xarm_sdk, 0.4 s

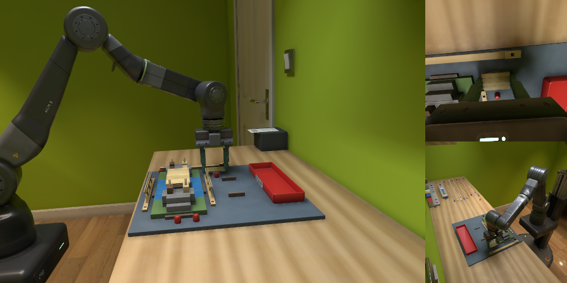R 623 130 876, 0 0 -100, 100 0 0, 56. Base. Camera 529 -765 1148, 10 97 -21, 99 -11 -4
arm.set_servo_cartesian([622.9, 129.8, 876.1, 179.8, -0.1, 89.8])
arm.set_gripper_position(433)
base.move(0.0, 0.0, 0.0)

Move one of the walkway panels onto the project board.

arm.set_servo_cartesian([622.3, 129.6, 871.8, 179.4, 0.2, 89.8])
arm.set_gripper_position(533)
